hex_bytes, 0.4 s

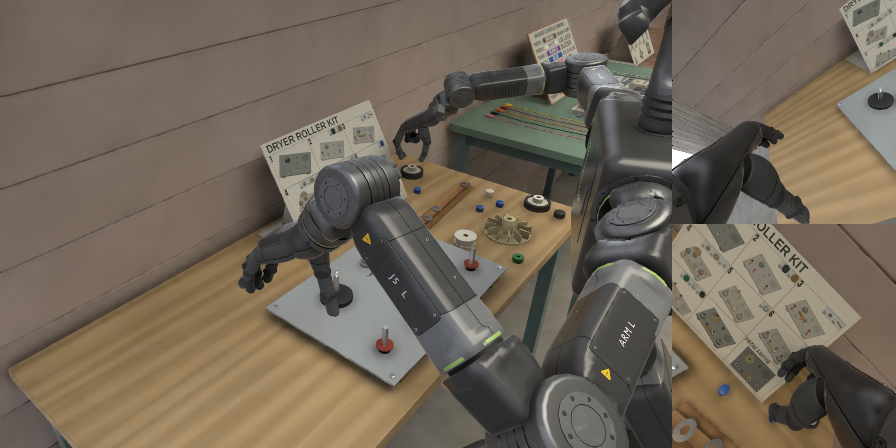R 205 626 1373, -1 100 -1, -90 0 44, 39, tips 15 20 125, 24 74 125, 7 74 125, -10 40 66, -22 39 60. L -56 469 585, 0 100 0, 82 0 -57, 96, tips 15 12 123, 21 -106 124, 4 -106 125, -13 -107 122, -28 -104 102. Base. Camera 774, 0 52 85, 100 1 0

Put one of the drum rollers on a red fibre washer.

38F95978281C7F394997C8008008008008008008008008008008008008008008008037FE7FF800800800000800800800800800800800800800800800800800800800800800800
